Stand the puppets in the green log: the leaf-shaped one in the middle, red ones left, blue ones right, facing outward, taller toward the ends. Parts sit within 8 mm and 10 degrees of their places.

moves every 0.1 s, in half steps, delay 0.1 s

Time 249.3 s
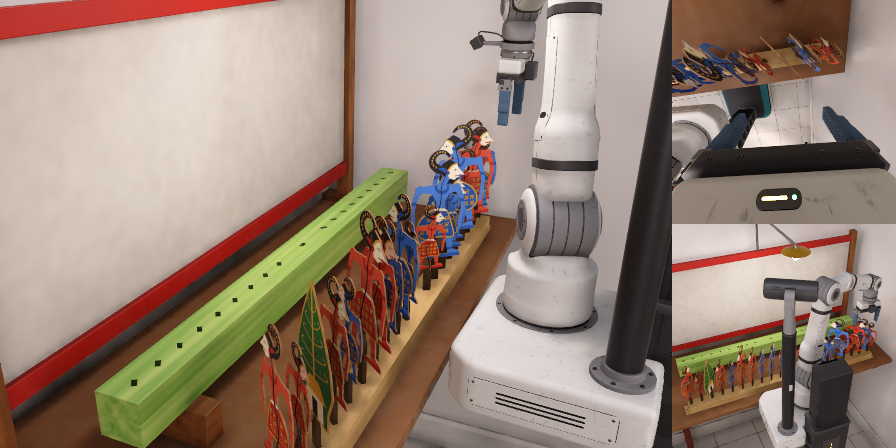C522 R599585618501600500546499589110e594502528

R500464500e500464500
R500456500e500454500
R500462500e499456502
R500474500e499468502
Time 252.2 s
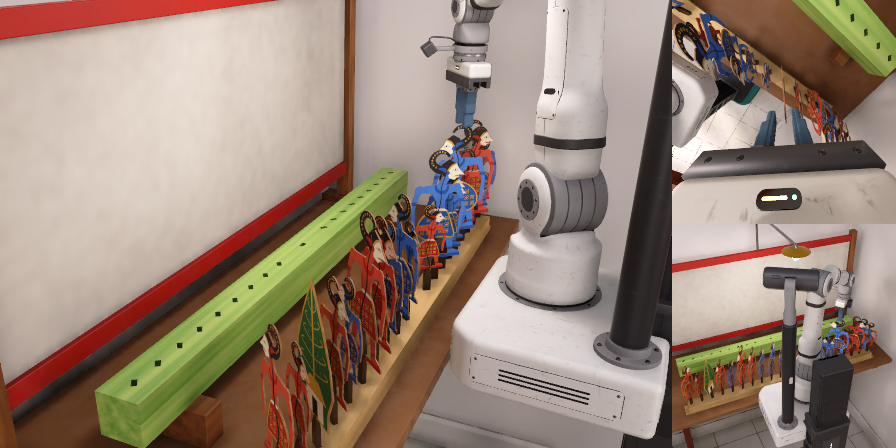C522 R572587603500600500473500596022e591490519

R501570498
R501542498
hold
hold
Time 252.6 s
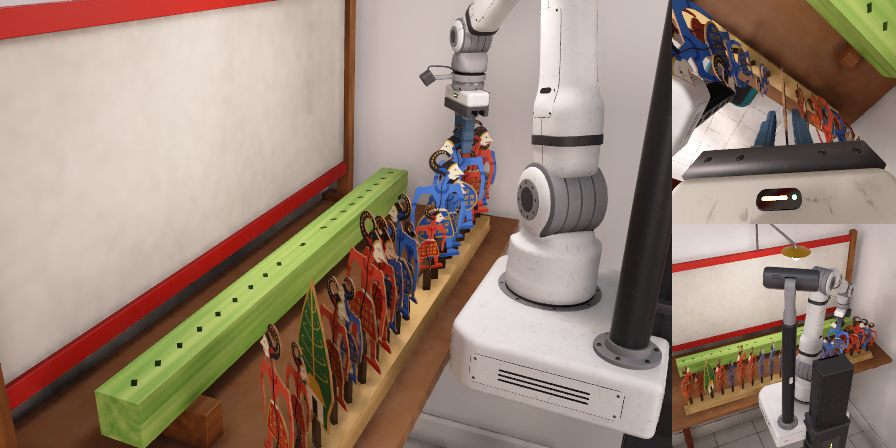C522 R572599603500600500473500596022e589491526

hold
R500500500500500500478
hold
hold
hold
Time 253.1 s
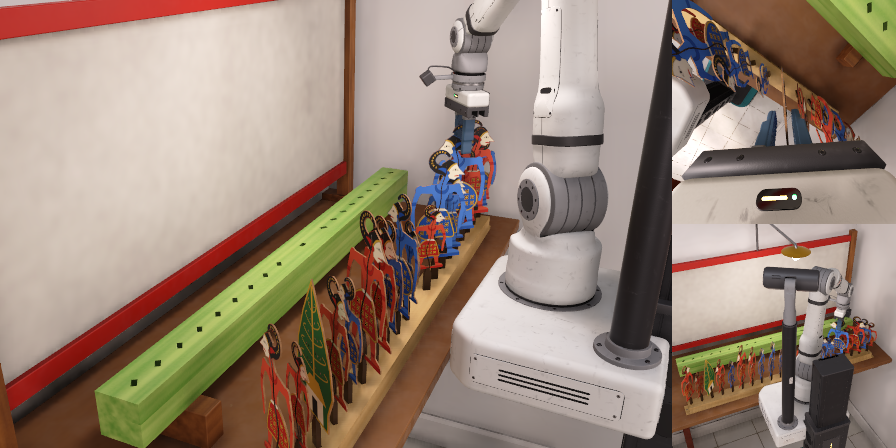C522 R572599603500600500473500596021e589491526

hold
hold
R499496502
R499484502
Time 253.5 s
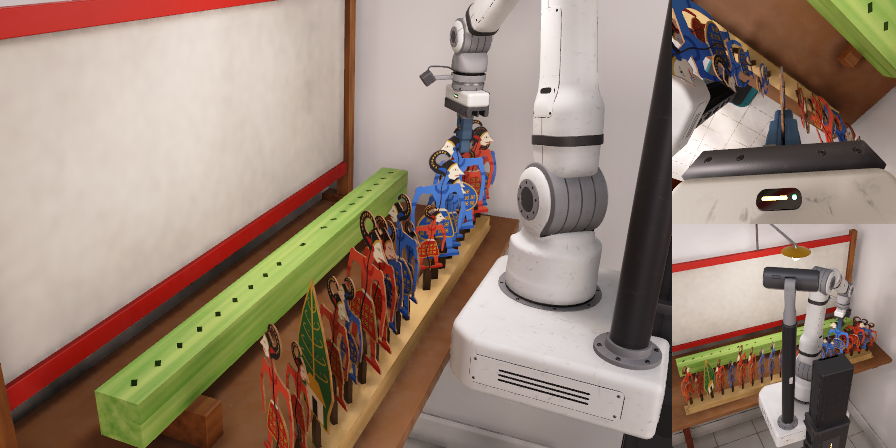C522 R572599603500600500473500596002e589491526

R500466500
R500440500
R500418500
R490418502502514501500
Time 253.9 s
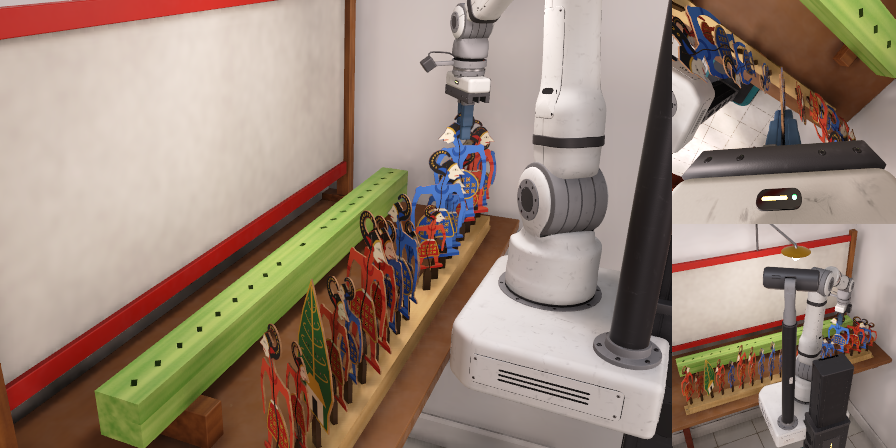C522 R572590603500600500473500596002e590491522

R478430505500530500500
R463450509498550499500
R452464513498564499500
R449474518500572500500
